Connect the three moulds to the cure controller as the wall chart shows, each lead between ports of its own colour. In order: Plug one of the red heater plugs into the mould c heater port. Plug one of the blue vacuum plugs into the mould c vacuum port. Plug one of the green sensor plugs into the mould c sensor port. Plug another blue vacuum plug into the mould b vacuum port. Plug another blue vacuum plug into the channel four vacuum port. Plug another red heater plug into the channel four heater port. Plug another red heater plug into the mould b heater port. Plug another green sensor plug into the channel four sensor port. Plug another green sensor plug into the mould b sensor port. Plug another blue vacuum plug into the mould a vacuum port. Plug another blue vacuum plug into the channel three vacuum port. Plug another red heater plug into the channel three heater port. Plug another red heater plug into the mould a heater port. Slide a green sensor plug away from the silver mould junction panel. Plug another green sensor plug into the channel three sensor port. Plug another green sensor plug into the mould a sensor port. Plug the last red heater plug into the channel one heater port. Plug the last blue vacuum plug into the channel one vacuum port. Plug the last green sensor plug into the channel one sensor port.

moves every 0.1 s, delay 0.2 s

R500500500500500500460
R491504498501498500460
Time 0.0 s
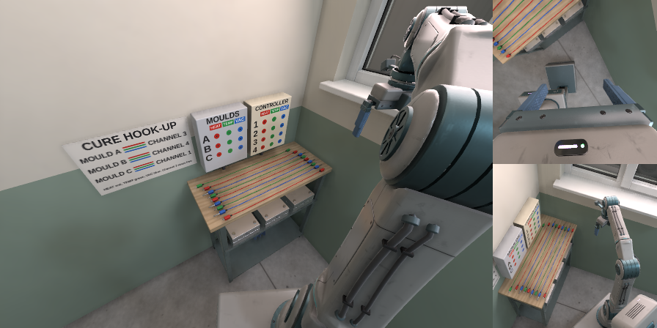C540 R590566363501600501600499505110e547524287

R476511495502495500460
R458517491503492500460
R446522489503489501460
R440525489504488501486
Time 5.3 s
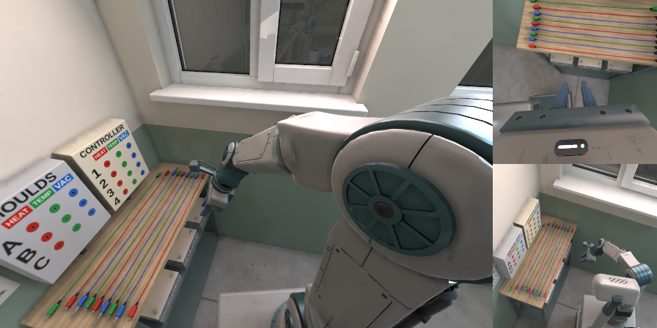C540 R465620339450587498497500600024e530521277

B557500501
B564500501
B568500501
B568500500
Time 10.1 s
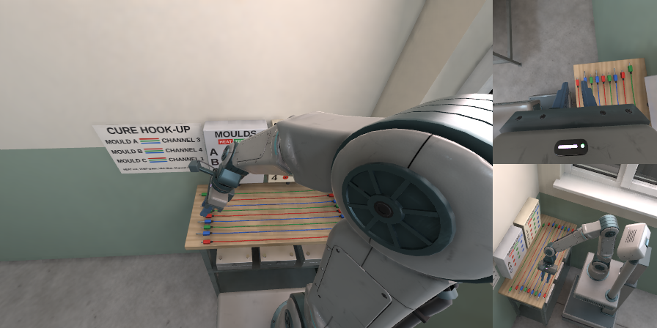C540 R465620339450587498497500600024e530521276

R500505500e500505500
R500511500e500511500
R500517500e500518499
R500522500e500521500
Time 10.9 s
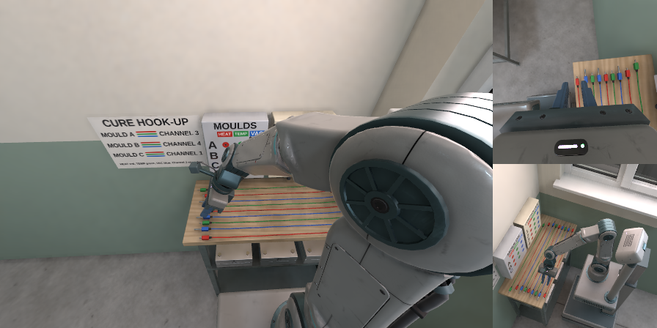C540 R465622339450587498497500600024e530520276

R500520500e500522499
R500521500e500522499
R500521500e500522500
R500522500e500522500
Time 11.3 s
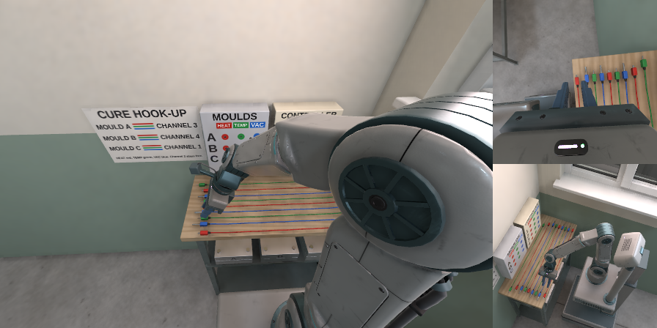C540 R465622339450587498497500600024e530520277

R500522500e500522500
R500521500e500522499
R500521500e500522499
R500522500e500522500
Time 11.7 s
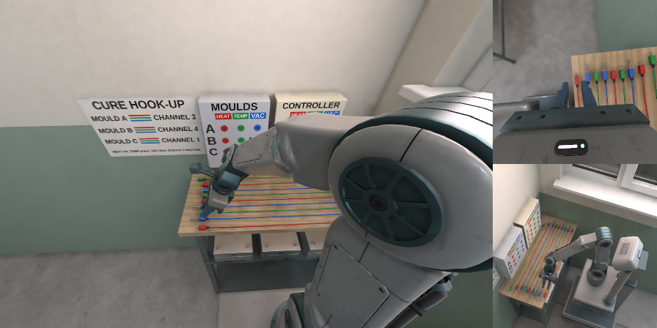C540 R465622339450587498497500600024e530520277

R500522500e500522500
R501521500e500522499
R501517500e500522496
R500511500e500517496
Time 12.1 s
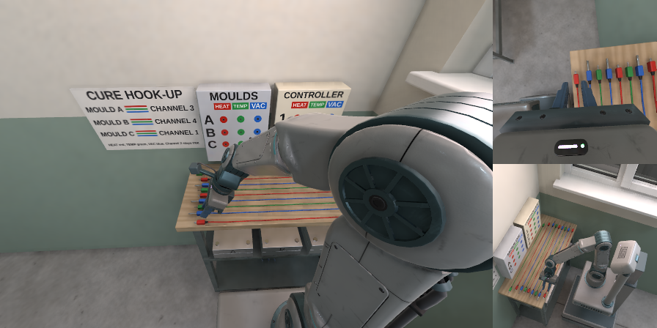C540 R465622339450587498497500600024e530520277

hold
hold
hold
hold
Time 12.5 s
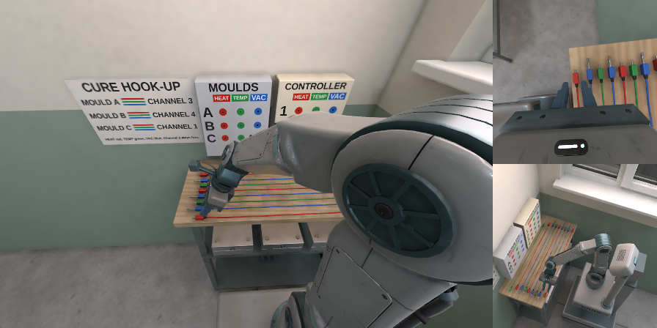C540 R465620339450587498497500600024e530521275

hold
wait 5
R499501500
R493506501500499500500
R487513502500498500500
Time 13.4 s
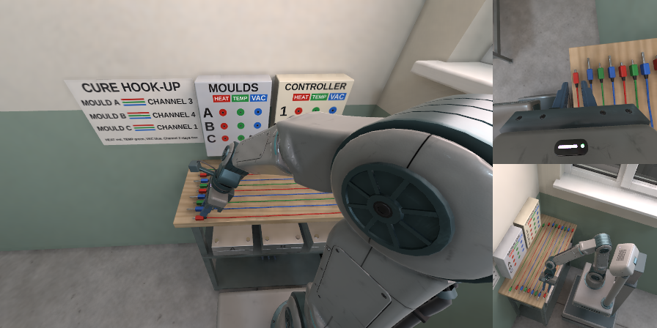C540 R465620339450587498497500600024e530521276

R489516502
R495515501
R498515499
R498515499
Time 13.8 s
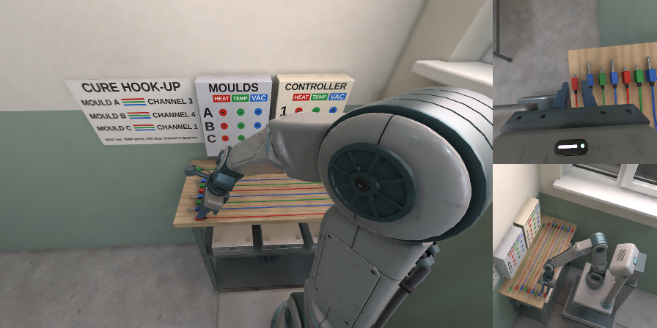C540 R462625340450587497495500600024e529522281

R498513500
R498510500
hold
hold
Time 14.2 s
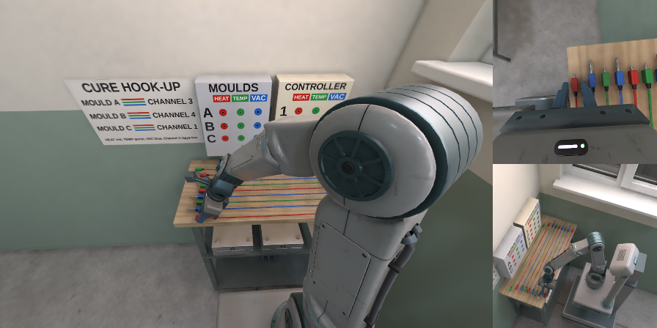C540 R460631340450587497495500600024e529523287

hold
hold
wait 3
R500500500500500500476
hold
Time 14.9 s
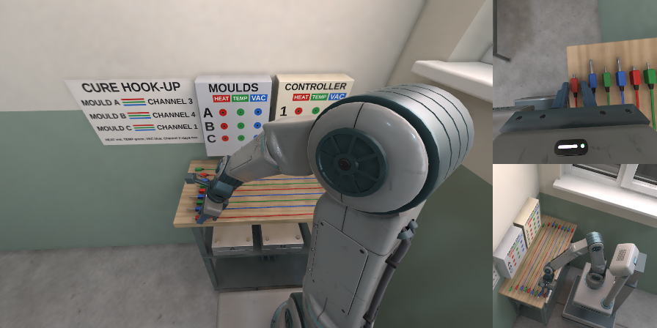C540 R460632340450587497495500600024e529523287

hold
hold
R501492500
R504478500500501499500
R510462501500505495500
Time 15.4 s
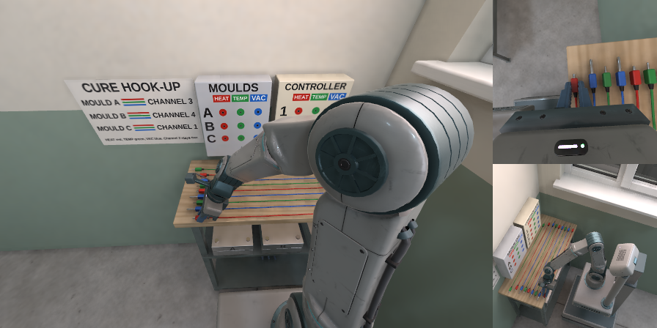C540 R460631340450587497495500600013e529523287

R519451501500512489500
R525448503499518485500
R528448505498522484500
R526456512497526487500
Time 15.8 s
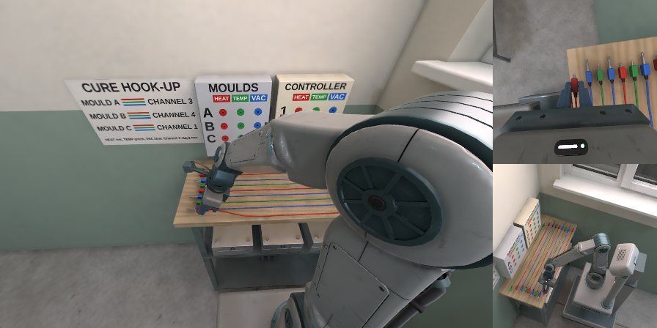C540 R464618340456590501503500600013e530521274

R521465518498528492500
R515477525500529498500
R509486529502529502500
R505491532504530505500
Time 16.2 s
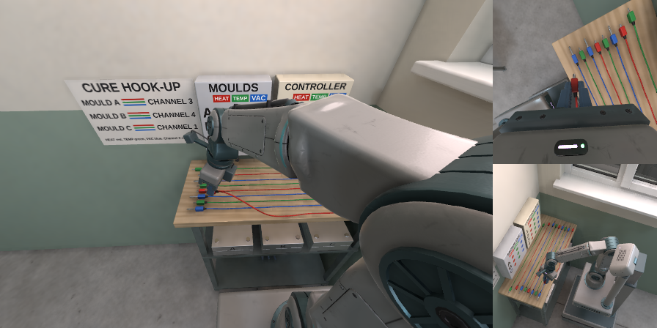C540 R475599345475596511541500591013e530521263

R504493532505529506500
R505493532506529505500
R505492532506529504500
R505492533507529504500
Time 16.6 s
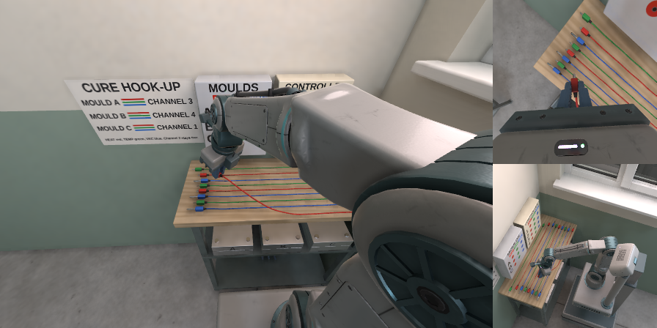C540 R478595358476593526574500567013e529521265

R505493533507529503500
R505494535507528502500
R504496539507527502500
R504500541505522501500
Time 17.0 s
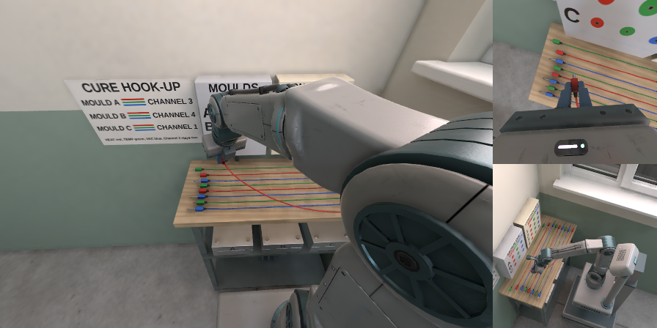C540 R480592371486589543595500532013e529521272

R503504537503514500500
R502505527501507500500
R502503513
hold
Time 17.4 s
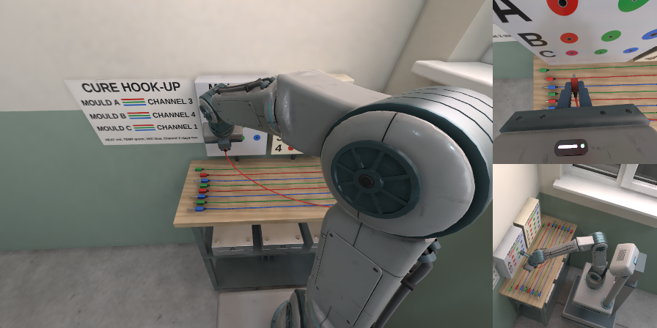C540 R481592385497587549600500508013e530522284

hold
hold
hold
hold
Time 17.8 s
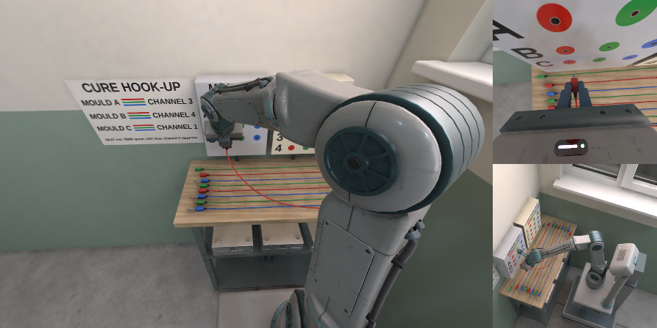C540 R482593388497587550600500505013e531523287

hold
R495500507
R492500514
R493501514
R498500509
R499499507
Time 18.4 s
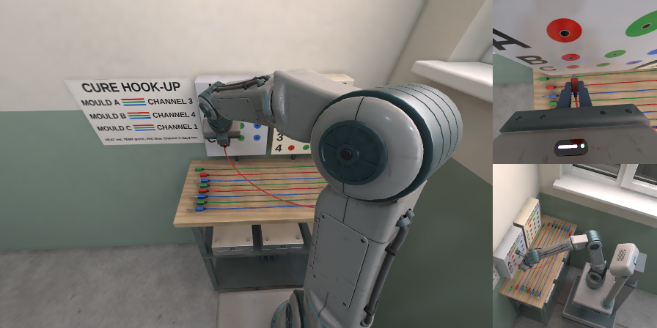C540 R480593392497587550600500505013e531524291

R499499511
R500500513
R499500513
R499500512
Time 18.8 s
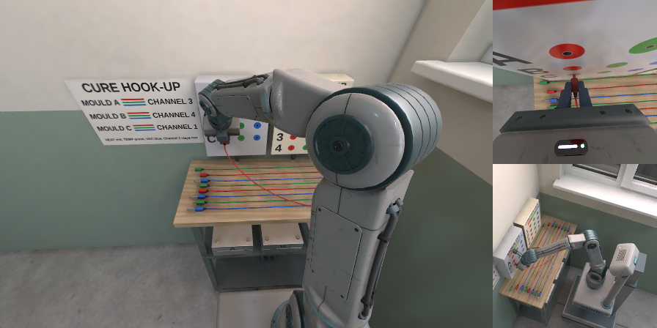C540 R479593395498587549600500505013e530525295

R499500509
R499500503
R499500499
R499500498
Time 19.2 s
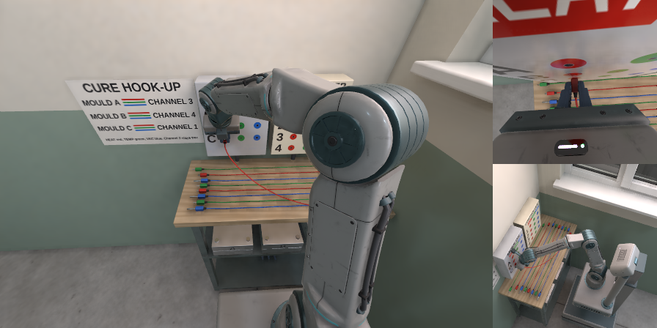C540 R479593397498587549600499505013e530526298

hold
R500500498
hold
hold
R500500498500500500514
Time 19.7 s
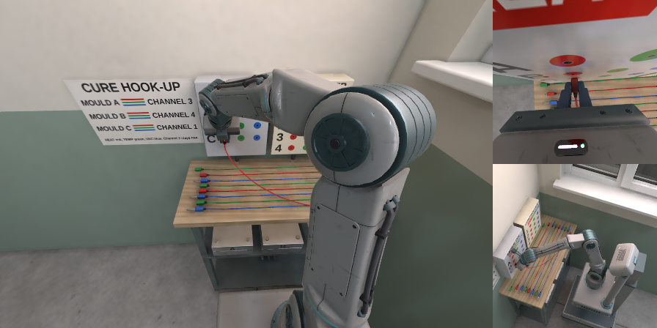C540 R479593396497586550600500505013e530525296

R500500498500500500509
hold
hold
R500493495
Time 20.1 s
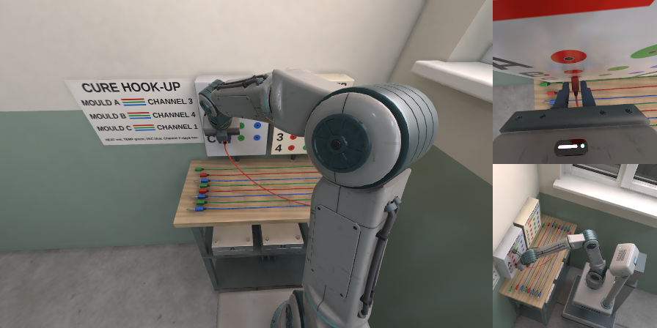C540 R479593396497586551600500506022e530525296

R500482486500499500500
R498480471500496500500
R495491454500491500500
R492505443499486500500
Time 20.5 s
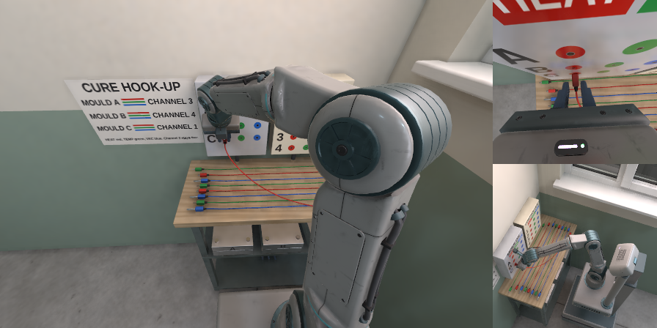C540 R479588392497586550600500506022e530524293

R490514438499481500500
R488517445499477500500
R487517456500473500500
R486514469499471501500
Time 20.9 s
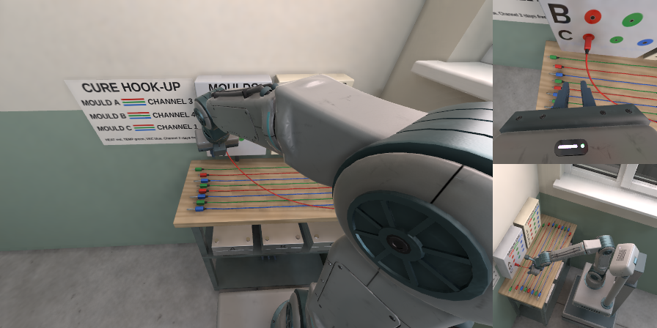C540 R475592367484586548595500532022e528521266

R487511479499470501500
R487509485499469500500
R487509487500469500500
R487510487500469500500
